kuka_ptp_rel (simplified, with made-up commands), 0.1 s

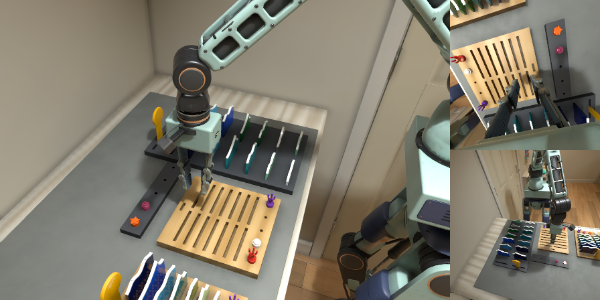R joints -19 43 4 91 -4 47 114, 537 198 109, -1 -1 -100, 100 1 -1, 30. Torso joints 430. Base. Camera 308 710 688, 23 -72 -65, -94 -34 4

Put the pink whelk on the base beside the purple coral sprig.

PTP_REL {A1 0.69, A2 3.46, A3 1.27, A4 -6.32, A5 -1.23, A6 2.96, A7 0.57}
